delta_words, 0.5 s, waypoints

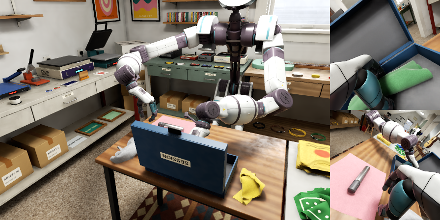R -109 538 1091, 0 100 0, 84 0 -55, 44, tips 21 26 153, 30 90 155, 6 90 154. L 89 622 773, -6 99 -13, 48 15 86, 66, tips 22 -15 154, 30 -101 154, 5 -101 154. Base. Camera 1456, -1 42 91, 100 2 0

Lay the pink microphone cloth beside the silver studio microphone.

R right 0 open 1t500500500i500500500m500500500 L right 7 up 72 away 9 tipaway 4 tipright 2 close 1t500500500i500500500m500500500 B500500500
